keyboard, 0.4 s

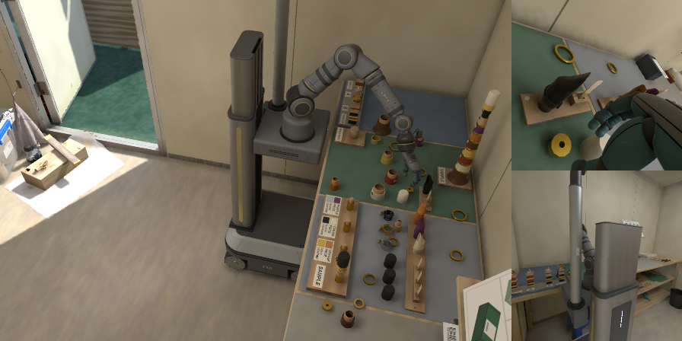R 579 1251 1231, 0 100 0, 28 0 -96, 38, tips 12 14 104, 20 65 105, 6 65 105. Base. Camera 1318, 0 70 71, 100 -1 0

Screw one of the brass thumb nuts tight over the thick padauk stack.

> f3 s2
